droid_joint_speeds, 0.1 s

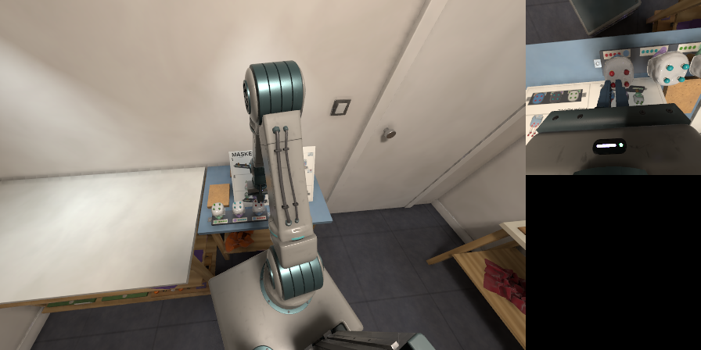R joints 11 29 -1 135 3 16 5, 401 -76 125, 0 0 -100, 35 94 0, 7. Torso joints 588. Camera -7 115 816, 59 -29 -75, -44 -90 0

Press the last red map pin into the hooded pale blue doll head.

[0.00, -0.04, 0.00, 0.01, 0.00, 0.01, 0.00, 0.84, 0.001]
